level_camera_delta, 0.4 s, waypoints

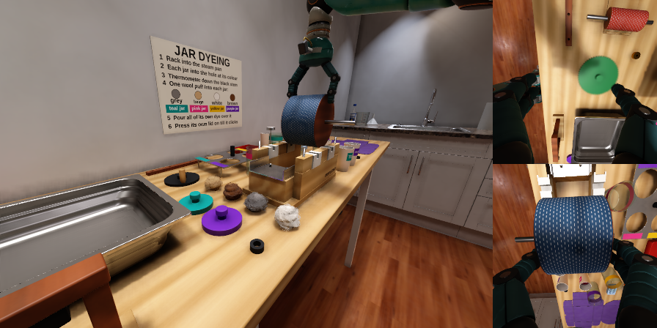R 190 -31 553, -1 100 0, -74 -1 67, 93, tips 0 -56 146, 12 54 147, -12 54 147. L -423 21 -139, -7 100 -3, -74 -3 67, 114, tips 0 66 146, 12 -65 146, -12 -65 146. Base. Head -46 17. Camera 1083, 0 30 96, 100 0 0

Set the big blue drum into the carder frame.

R500528499500500500485t500548491i500460495m500460495 L500500499500500500501t500500500i500499500m500499500 B500500500
